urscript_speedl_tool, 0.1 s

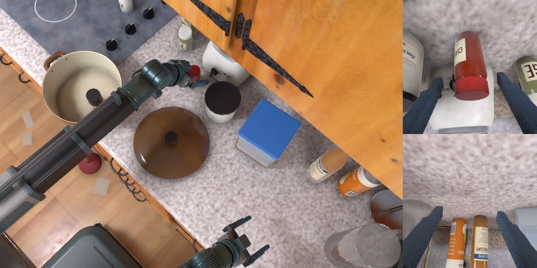R 182 1115 90, 61 70 36, -52 0 86, 80. L 13 1132 595, 45 78 44, -70 0 71, 80. Camera 1209, 3 95 32, 100 -3 0

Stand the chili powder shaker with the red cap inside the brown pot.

speedl(in_tool([0.000, 0.000, 0.000, 0.00, 0.00, 0.00]), a=5) # right
rq_move(0) # right
speedl(in_tool([0.004, -0.006, 0.004, 0.00, 0.00, 0.00]), a=5) # left
rq_move(128) # left
